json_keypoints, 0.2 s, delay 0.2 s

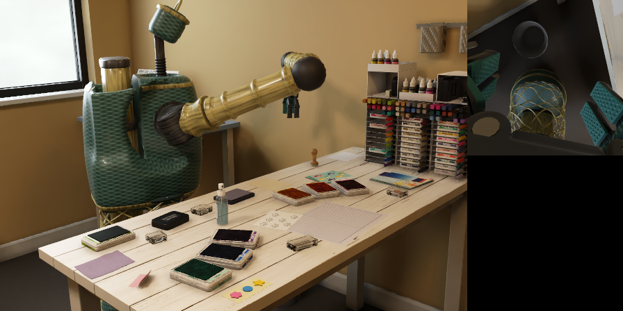R 598 -23 166, -1 0 -100, -22 -98 0, 112. Base. Camera -228 -2088 542, 26 94 -24, 96 -27 -3
{"arm": {"points": [599.5, -22.5, 285.5, 612.7, 41.8, 165.3, 583.8, -87.0, 165.8]}, "base": [0.0, 0.0, 0.000]}

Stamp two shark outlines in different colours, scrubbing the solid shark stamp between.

{"arm": {"points": [599.7, -21.8, 285.3, 613.0, 42.4, 165.0, 584.1, -86.4, 165.5]}, "base": [49.1, -2.1, -0.085]}
